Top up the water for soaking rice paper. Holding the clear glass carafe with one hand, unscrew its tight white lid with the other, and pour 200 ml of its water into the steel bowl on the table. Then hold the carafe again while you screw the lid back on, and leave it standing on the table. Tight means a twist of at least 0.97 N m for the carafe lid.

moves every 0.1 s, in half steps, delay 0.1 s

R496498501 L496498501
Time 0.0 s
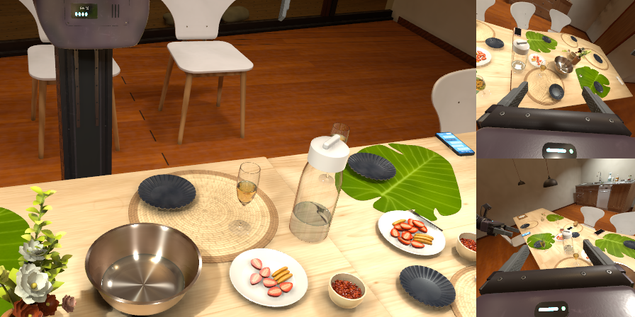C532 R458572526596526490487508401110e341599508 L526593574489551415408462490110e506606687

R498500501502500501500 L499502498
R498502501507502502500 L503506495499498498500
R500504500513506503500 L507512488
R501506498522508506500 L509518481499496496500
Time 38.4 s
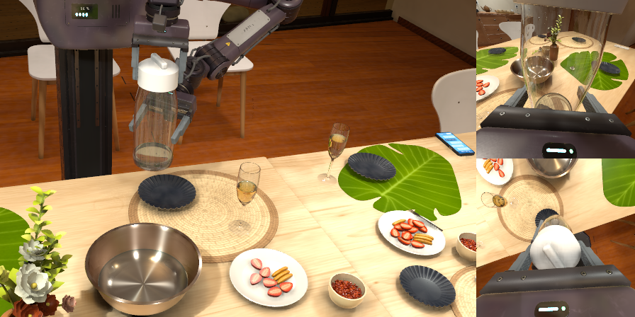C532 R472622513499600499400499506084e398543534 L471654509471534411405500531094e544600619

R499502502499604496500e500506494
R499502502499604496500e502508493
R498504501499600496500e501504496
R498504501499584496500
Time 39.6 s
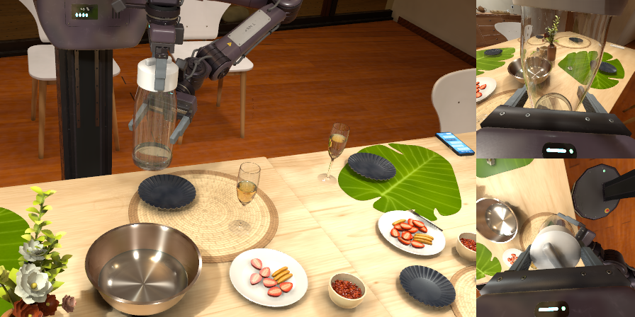C532 R472622513499600500479500598084e398543534 L471654509469533411406500533094e544600619

hold
hold
R497500503500498500520
hold
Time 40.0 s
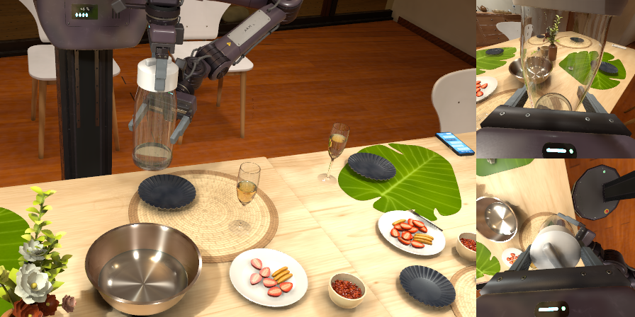C532 R472622513499600500479500598084e398543534 L471654509469534411406500533094e544600619

hold
hold
hold
hold
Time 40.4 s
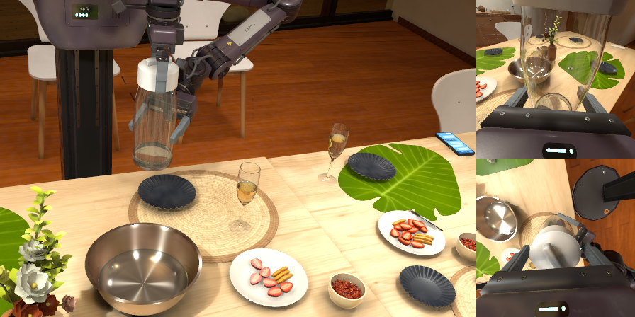C532 R472622513498600500478500598104e398544534 L471654509468534412406500534094e544600619

hold
hold
R497486503
R497470503
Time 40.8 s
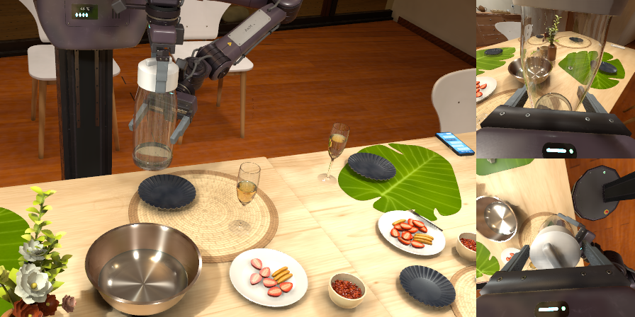C532 R472622513498600500478500598104e398543535 L471654509468534412406500534094e544600619

R496450501e505476532
R494434502498500499500e503468541 L499496502
R489428507494500491500e478470525 L510496506498498501500
R484434511489500484503 L527496509498494501500
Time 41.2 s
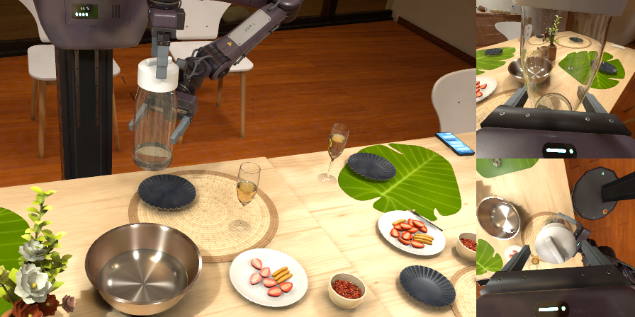C532 R472610513500600499478501598104e396537541 L471654509468533411406500534094e544600620

R478454510487500476500 L551496513499486498500
R476472513484500473504 L573496515499482498500
R475480513482500472500 L590498517500480500500
R477480515482500474500 L601498520500476500500
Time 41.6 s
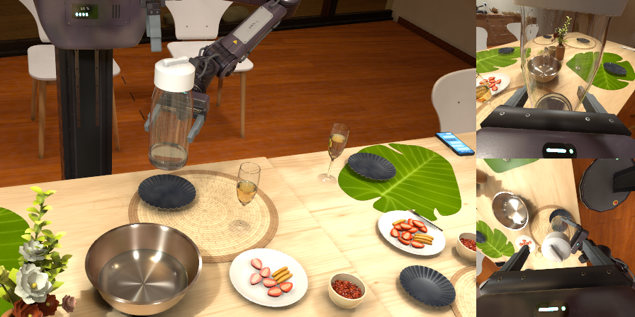C532 R467601516518598488480516597108e376534535 L485654512478533408403500524094e543599633

R483482515487500476500 L603498522498476501500
R487486512491500482500 L602498518498476501500
R489492507492500488500 L604502509499474498500
R490496503 L604504501499474498500
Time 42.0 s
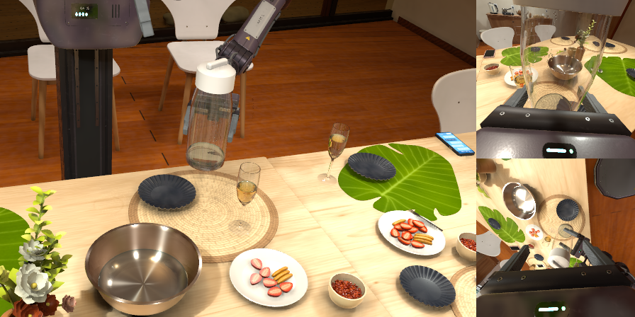C532 R464598518534591477484529594108e365535533 L511655516497533406400500503094e541598644

R494498502499498498500 L603506491500474500500
R496498501 L602510485500476500500
L597514476499476498500
L595514468499476498500e514500453
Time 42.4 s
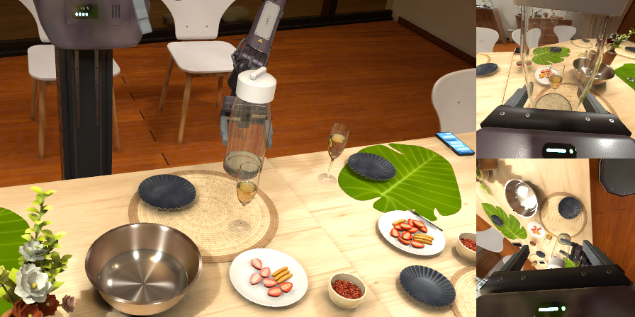C532 R464598518535591478483530594108e363535532 L532658513513533407401500486094e541598642

L591516461500476500500
L589514455499476498500
L584520452499476498500
L582520453500478500500
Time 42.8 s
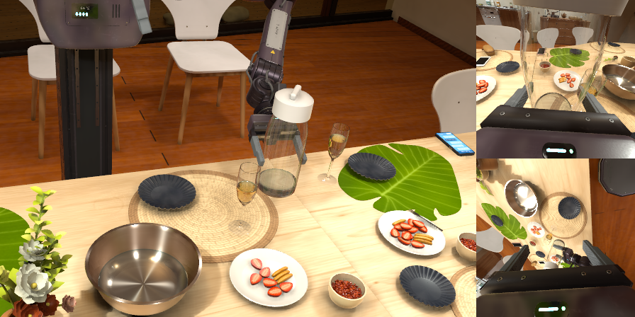C532 R464598518535591478483530594108e363535532 L553662504530533411405500468094e544599629

L577524456500478500500
L570530460499480498500
L543542474499486498500
L516552489499492498500e492524448
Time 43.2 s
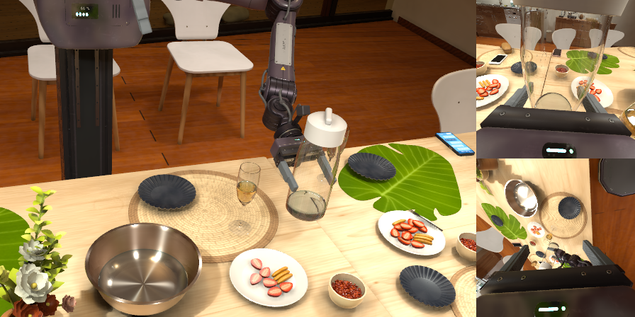C532 R464598518535591478483530594108e363535532 L570670494543533416411500454094e543603615

L500544500
L496528501
L497520503
L497514503
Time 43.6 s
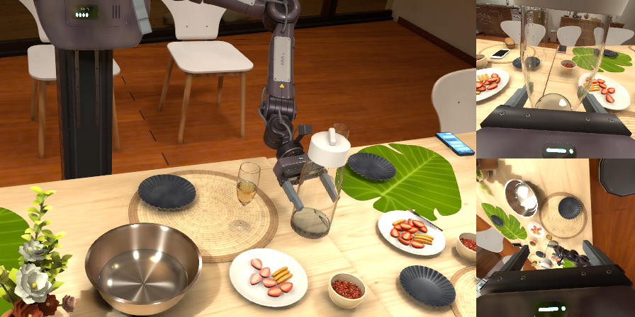C532 R464598518535591478483530594108e363535532 L571680493545533417412500452094e542607610

L496504501
hold
hold
L497502503500498500516
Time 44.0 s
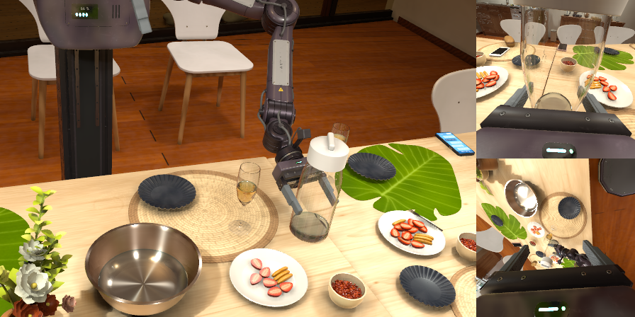C532 R464598518535591478483530594108e363535532 L571681493545533417412500452094e542607610

hold
hold
hold
L496500501
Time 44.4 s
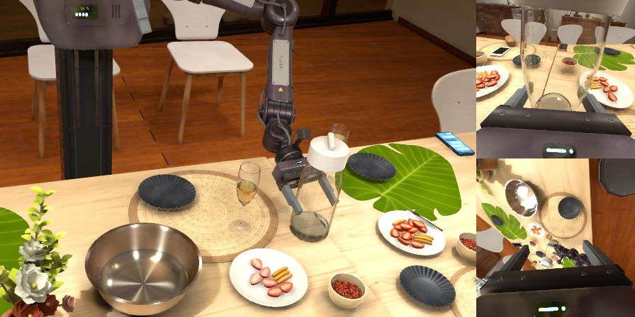C532 R464598518535591478483530594108e363535532 L571681493546534418412500452110e542608610

hold
L496494507
L490490517
L483484529
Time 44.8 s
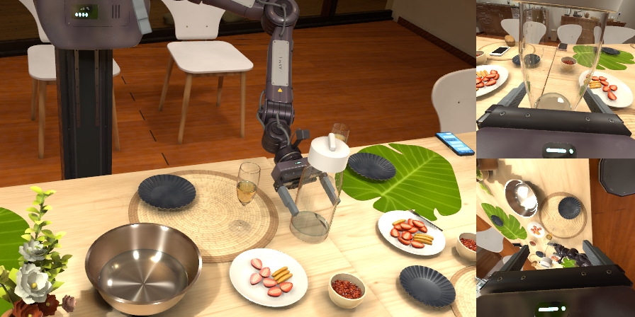C532 R464598518535591478483530594108e363535532 L570681494546533418413500452110e542607611

L473480545
L466472557
L464466564
L462456564
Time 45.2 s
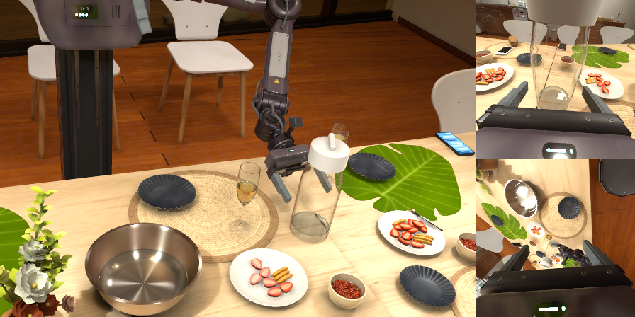C532 R464598518535591478483530594108e363535532 L564676505546534418413500451110e543603624

L463446562
L467444555
L474450542
L481462528
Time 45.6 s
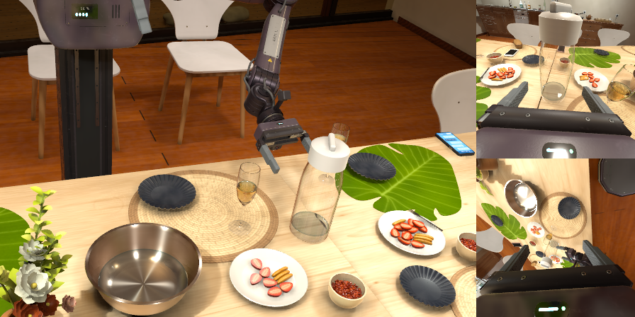C532 R464598518535591478483530594108e363535532 L557665518546534418413500451110e542599640

L488476518
L494488508
L497494503
hold
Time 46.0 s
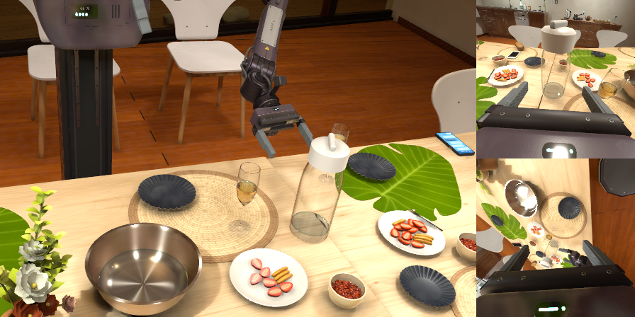C532 R464598518535591478483530594108e364535532 L555661521546534418412500452110e541598643

hold
hold
hold
hold
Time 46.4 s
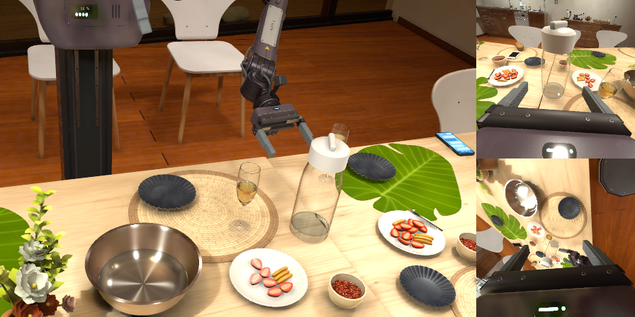C532 R464598518535591478483530594108e363535532 L555661521546533418412500452110e541598643

hold
hold
hold
L496498501
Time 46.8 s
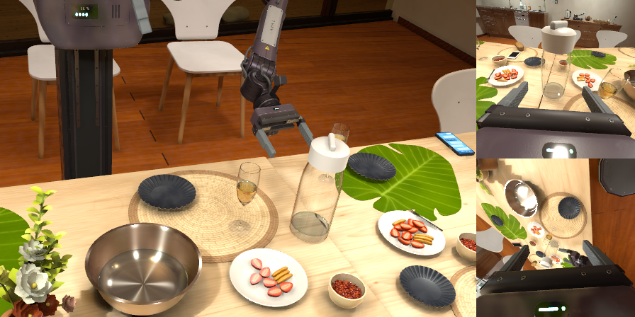C532 R464598518535591478483530594108e363535532 L555661521546533418413500452110e541598643

hold
hold
hold
hold
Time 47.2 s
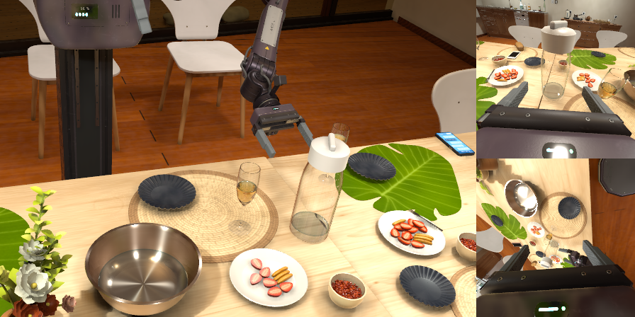C532 R464598518535591478483530594108e363535532 L555661521546533418413500452110e541598643

hold
hold
